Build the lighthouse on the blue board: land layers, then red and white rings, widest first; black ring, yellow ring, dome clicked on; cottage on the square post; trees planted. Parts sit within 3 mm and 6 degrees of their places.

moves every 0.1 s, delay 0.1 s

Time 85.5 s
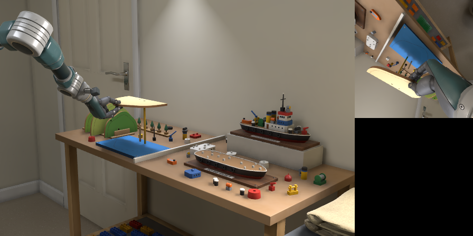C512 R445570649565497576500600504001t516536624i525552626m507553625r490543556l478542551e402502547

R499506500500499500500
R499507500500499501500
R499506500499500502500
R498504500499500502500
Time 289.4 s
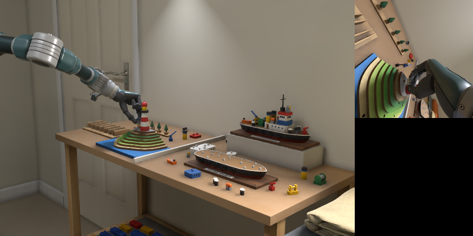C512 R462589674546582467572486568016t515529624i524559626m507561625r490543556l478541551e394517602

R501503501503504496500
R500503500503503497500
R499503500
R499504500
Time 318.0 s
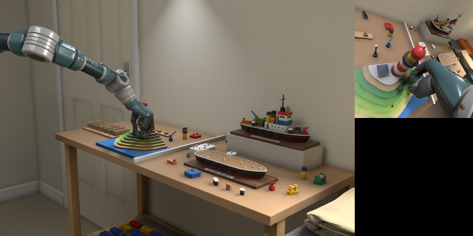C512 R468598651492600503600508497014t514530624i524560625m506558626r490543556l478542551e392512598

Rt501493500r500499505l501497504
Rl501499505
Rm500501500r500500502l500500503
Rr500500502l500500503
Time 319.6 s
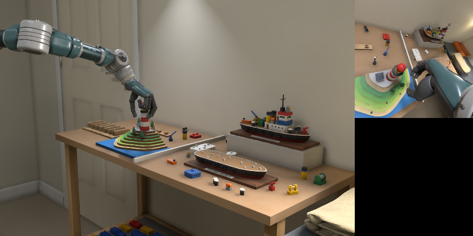C512 R468576651492600503600508497036t515521624i524572625m506572626r490540566l479539560e389506593

R504457524
R508476541500500499500
R512491554
R513497559500500499500
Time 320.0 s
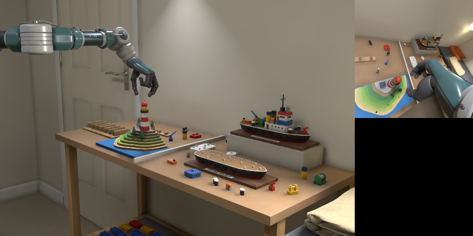C512 R470558660494600503600506497036t515521624i524572625m506572626r490540566l479539560e392509597

R512499558500500498500e521523552
R511500556
R509504555500500498500
R506513555500500498500
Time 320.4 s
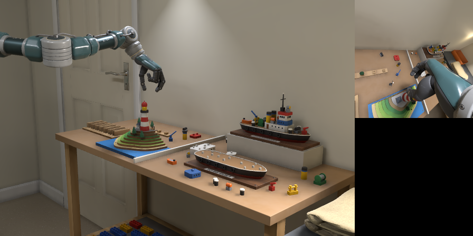C512 R475558684495600503600505497036t515521624i524572625m506572626r490540566l479539560e400519619

R502523551500500497500
R497532546
R493539539501500498500
R491543535501500498500
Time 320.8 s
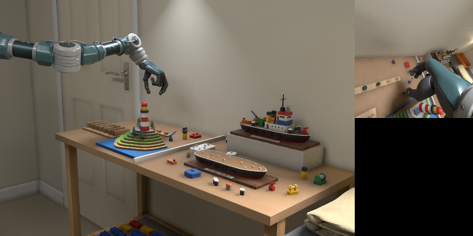C512 R477567706497600503600503497036t515521624i524572625m506572626r490540566l479539560e402525638

R490545530
R489544528500500498500e493516526
R490537522500500498500
R493524514
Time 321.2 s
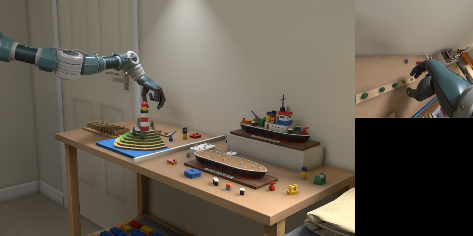C512 R473585719499600503600502497036t515521624i524572625m506572626r490540566l479539560e400533650

R496513505
R498505500
hold
hold
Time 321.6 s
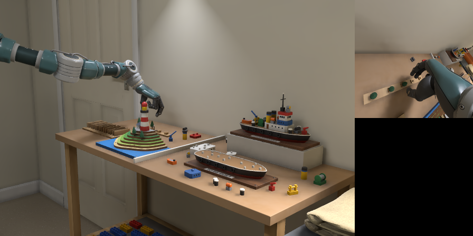C512 R472593723499600503600501497036t515521624i524572625m506572626r490540566l479539560e398536653

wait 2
R498505501t500505500i500495500m500494500
R498513503500500499500
R498520502i500495500m500494500
R498522500t500504500i500495500m500494499
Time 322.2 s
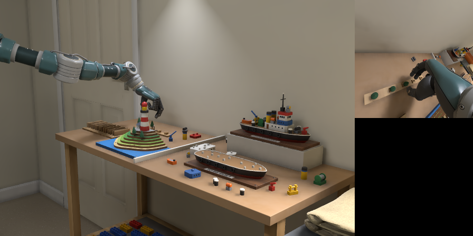C512 R472596724500600504600500497028t515525624i524568625m506568626r490540566l479539560e398537655

R498519499i500495500m500494500
R498514499t500504500i500495500m500495500
R498507499t500504500i500495500m500495500
Rt500504500i500495500m500495500
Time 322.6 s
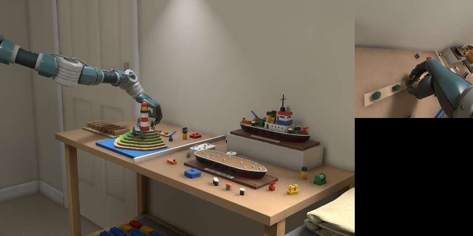C512 R472604724500600503600500497018t515529624i524562625m506561626r490540566l479539560e396540657

Rt500504500i500495500m500495500
Rt500504500i500494500m501500500
Rt499500500i500494500
Rt500503499i499498499m500496498
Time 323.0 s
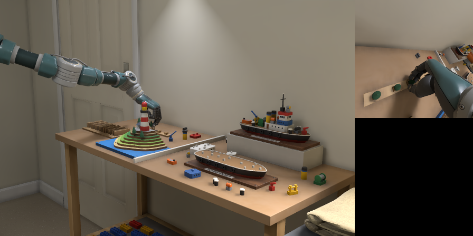C512 R472605724500600504600500497010t515532625i524557626m506558626r490540566l479539560e396540657

R498499500t501508498i498497498m499493498r500500498l500500498
Rt501511497i498497498m499492497r500500497l501500497
Rt501510497i499496498r500500497
Rm500494497r500500497l501501497
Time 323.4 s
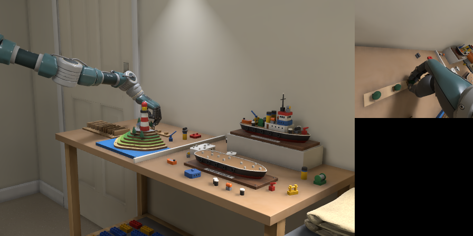C512 R472605724500600503600500497008t515533624i523556625m506557626r490540564l479539558e396540657

R498498500r500500497
R498493500r500500497l500500498
R498486500r500500497l500500498
R498474499
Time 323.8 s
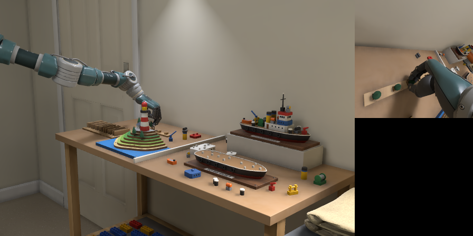C512 R472604724500600503600500497008t516534624i524555625m506557625r490540561l479540555e396540657

R497465497501501500500r500501497l500501498
R491461487501506500500
R483463475500511500500e508485470
R475470463499515500500t500510497r500501499l500501498
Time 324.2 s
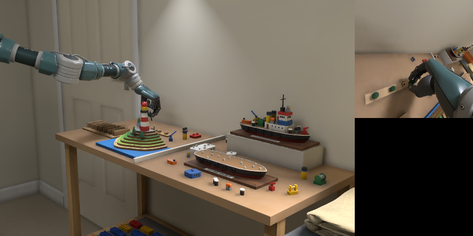C512 R471591723501600504600500494008t516533624i524555625m506556625r490541558l478541553e398536651

R471477457500517501500t500511496i499495498m500493497
R470482455500518501500t500513496r500501499
R470482455500518501500r500501499
R469481456499518501500m499492497r499501499
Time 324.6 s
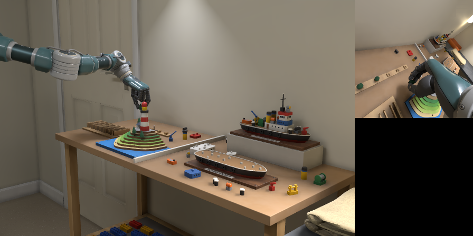C512 R460581706502600504596500471007t516534624i524555625m506556625r490542557l478542551e400531634

R470482455499519501500
R472486455499519501500
R476492454500519501500
R483502455500520501500
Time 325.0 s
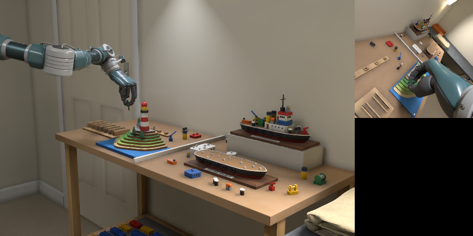C512 R449574687502600503585500447007t516534624i524555625m506556626r490542556l478542551e399526620

R490513457499520501500
R498526460499519501500
R504534463500519501500t500511497i499496499m500494497r500501500
R508537466500518501500t499509497i499497499
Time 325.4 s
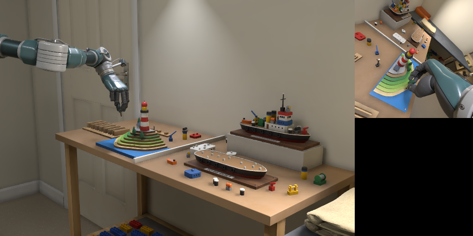C512 R445579670502600503568500426007t516534624i524555625m506556626r489542556l478542551e397522610

R508535470499515500500e499503499
R506526478499511500500e500502501
R503515487500507500500t500511497i499496499
R501506494t500509497i499497499
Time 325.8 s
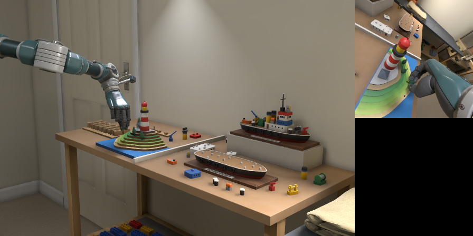C512 R449593658501600502550501413007t516533624i524555625m506556626r490543556l478542551e396523609

hold
hold
Rm500495498
hold
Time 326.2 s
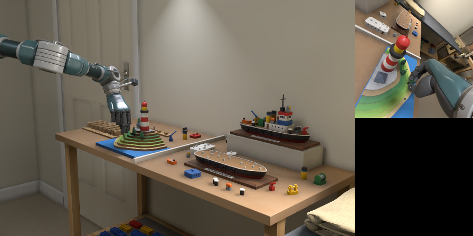C512 R450595656501600502548501412008t516533624i523555625m506556626r490543556l478542551e396523609

hold
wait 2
R498500500
hold
hold
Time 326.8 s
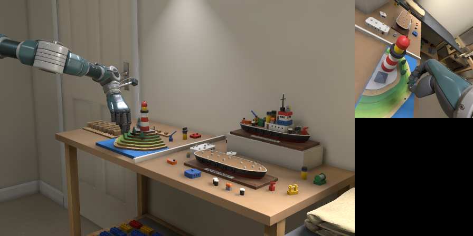C512 R450595656501600502548501412008t516533624i523555625m506556626r490543556l478542551e396523609

hold
R499500499501500501500
R500501498503500502500
R500502496505500504500
R500503496507500505500
